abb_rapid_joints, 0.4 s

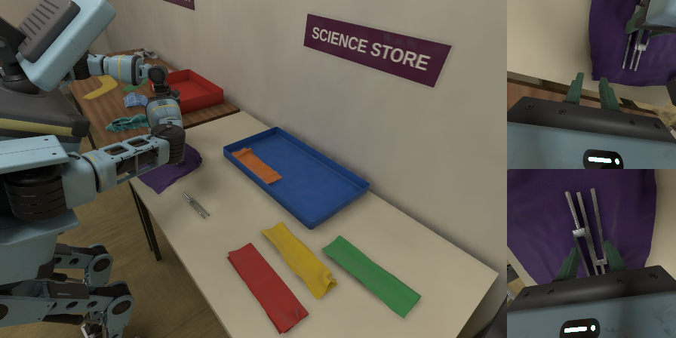R joints 107 -10 -89 64 78 -87 -22, 498 125 31, 0 1 -100, 99 11 0, 45. L joints 123 43 -101 84 104 -74 -52, 584 238 90, 0 -21 -98, -100 1 0, 29. Torso joints 374. Base. Camera 105 -842 714, 53 58 -62, 75 -66 2
T_ROB_R: MoveAbsJ [107.5,-10.4,-89.0,63.6,77.9,-87.2,-22.0], vmax, fine, tool0;
T_ROB_R: g_MoveTo 45.3;
T_ROB_L: MoveAbsJ [123.4,42.8,-101.5,83.8,103.7,-74.0,-52.4], vmax, fine, tool0;
T_ROB_L: g_MoveTo 29.0;
Set_torso [373.6];
Set_base [0.0,0.0,0.0];

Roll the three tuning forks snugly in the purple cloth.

T_ROB_R: MoveAbsJ [106.6,-10.5,-89.4,63.0,77.3,-86.5,-22.3], vmax, fine, tool0;
T_ROB_R: g_MoveTo 39.4;
